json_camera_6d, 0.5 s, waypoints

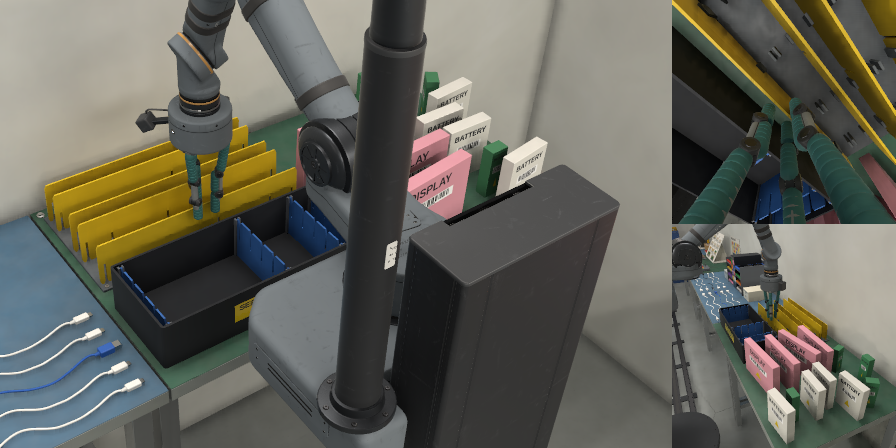R -223 -32 1743, -5 77 63, -60 -53 59, 23. Base. Camera 1187, 6 -77 -64
{"arm": {"position": [-0.223, -0.032, 1.743], "rotation": [-0.795, 0.352, -0.494, -0.604, -0.531, 0.594], "gripper": 0.023}, "base": [0.000, 0.000, 0.000]}

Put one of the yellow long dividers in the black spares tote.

{"arm": {"position": [-0.223, -0.030, 1.744], "rotation": [-0.795, 0.352, -0.494, -0.604, -0.533, 0.592], "gripper": 0.000}, "base": [0.000, 0.000, 0.000]}
